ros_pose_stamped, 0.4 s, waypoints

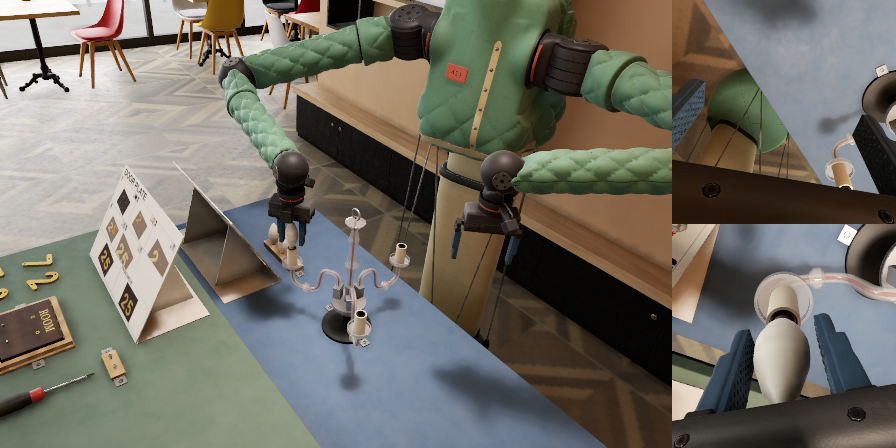R 665 -215 239, -1 2 -100, -33 94 2, 44. L 567 252 352, 0 0 -100, 49 -87 0, 110. Base. Camera 1525 493 1028, -69 -46 -55, -58 81 5
right_pose: {position: {x: 0.6648, y: -0.2152, z: 0.2388}, orientation: {x: 0.170, y: -0.985, z: -0.009, w: 0.004}}
right_gripper: {position: 0.0441}
left_pose: {position: {x: 0.5666, y: 0.2516, z: 0.3524}, orientation: {x: -0.967, y: -0.254, z: -0.001, w: 0.001}}
left_gripper: {position: 0.1100}
base: {forward: 0.0000, left: 0.0000, turn_left: 0.000}

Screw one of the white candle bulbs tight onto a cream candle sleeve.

right_pose: {position: {x: 0.6645, y: -0.2152, z: 0.2385}, orientation: {x: 0.171, y: -0.985, z: -0.007, w: 0.004}}
right_gripper: {position: 0.0281}
left_pose: {position: {x: 0.5665, y: 0.2514, z: 0.3524}, orientation: {x: -0.967, y: -0.254, z: -0.001, w: 0.001}}
